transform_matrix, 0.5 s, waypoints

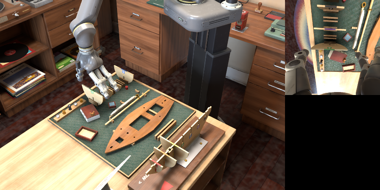R 604 67 949, -1 2 -100, -38 92 2, 152, tips 0 -89 176, 30 125 157, 0 87 178, -30 124 157. Base. Camera 888 1158 1806, -34 -69 -64, -89 46 -2
matrix: -0.923 -0.384 -0.006 0.604 -0.384 0.923 0.022 0.067 -0.003 0.022 -1.000 0.949; gripper: 0.152; thumb: 0.000 -0.089 0.176; index: 0.030 0.125 0.157; middle: 0.000 0.087 0.178; ring: -0.030 0.124 0.157
base: 0.000 0.000 0.000

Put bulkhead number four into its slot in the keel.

matrix: -0.924 -0.382 -0.004 0.607 -0.382 0.924 0.016 0.057 -0.003 0.017 -1.000 0.943; thumb: 0.000 -0.088 0.176
